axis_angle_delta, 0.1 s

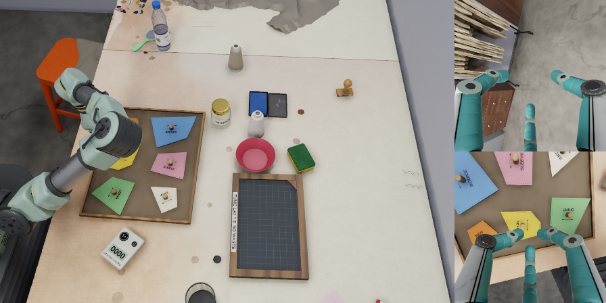R 343 -368 888, -12 -24 -96, -75 65 -7, 25, tips 0 -20 147, 18 11 146, -18 10 146. L 343 568 889, 28 74 -61, 70 -59 -40, 73, tips 0 45 146, 39 -22 146, -39 -22 146. Base. Camera -346 -798 1987, 52 4 -85, 7 -100 -1

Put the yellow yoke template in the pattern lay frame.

right position: 1.1 -0.4 -4.2; rotation: 0.15 0.98 -0.13 17.4; gripper: 2.5; thumb: 0.0 0.0 0.0; index: 0.0 0.0 0.0; middle: 0.0 0.0 0.0
left position: 0.0 0.0 0.0
base: 0.0 0.0 0.0
